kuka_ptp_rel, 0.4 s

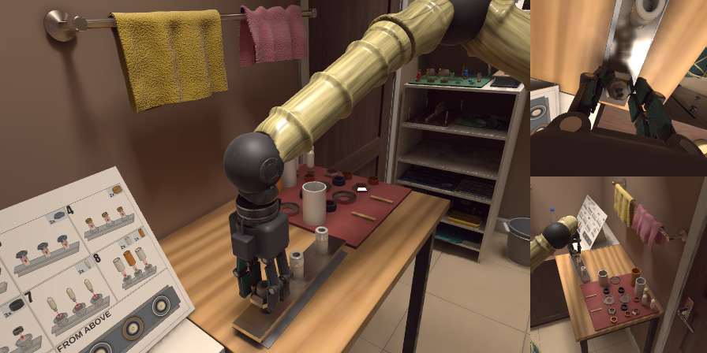R joints 123 3 58 90 -54 -66 -16, 710 182 902, 0 -1 -100, -100 9 0, 47. Torso joints 499. Camera 444 556 1315, 50 -76 -41, -85 -53 -6

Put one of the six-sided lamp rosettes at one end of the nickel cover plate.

PTP_REL {A1 -0.33, A2 -0.12, A3 -0.50, A4 0.38, A5 -0.32, A6 0.82, A7 0.25}
GRIP(34.9)
